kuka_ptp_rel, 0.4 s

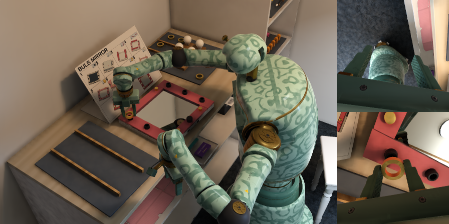R joints 102 17 -77 64 -140 122 89, 648 -117 857, -1 1 -100, -100 -10 1, 38. L joints 121 73 -87 127 147 -125 -52, 425 315 929, 1 0 -100, 49 -87 1, 72. Torso joints 171. Base. Camera 335 1131 2029, 8 -73 -68, -100 -6 -5

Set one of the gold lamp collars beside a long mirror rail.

R: PTP_REL {A1 -1.85, A2 1.02, A3 0.17, A4 0.06, A5 0.11, A6 -1.67, A7 -0.17}
R: GRIP(0.1)
L: PTP_REL {A1 0.00, A2 0.06, A3 0.01, A4 0.02, A5 0.00, A6 0.00, A7 -0.04}
